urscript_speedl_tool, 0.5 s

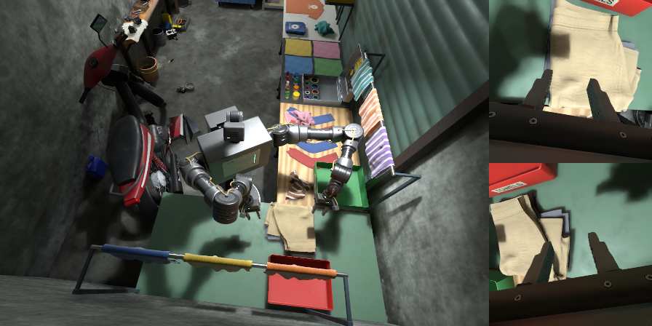R 79 1275 355, 31 88 -35, -95 32 -3, 50. L 444 1272 384, -21 89 -40, -97 -16 17, 50. Base. Camera 2278, 2 88 48, 100 -2 0

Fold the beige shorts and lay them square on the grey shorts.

speedl(in_tool([-0.039, 0.006, 0.067, 0.19, -0.14, 0.08]), a=5) # right
rq_move(151) # right
speedl(in_tool([0.000, 0.000, 0.000, 0.00, 0.00, 0.00]), a=5) # left
rq_move(138) # left
set_base([0.000, 0.000, 0.000])
